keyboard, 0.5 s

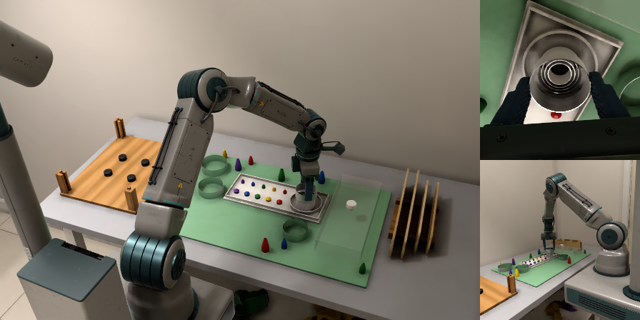R 160 952 1149, 0 100 0, 6 0 -100, 62. Base. Camera 1026, -2 59 81, 100 4 0

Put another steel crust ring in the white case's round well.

> f29 w1 x10
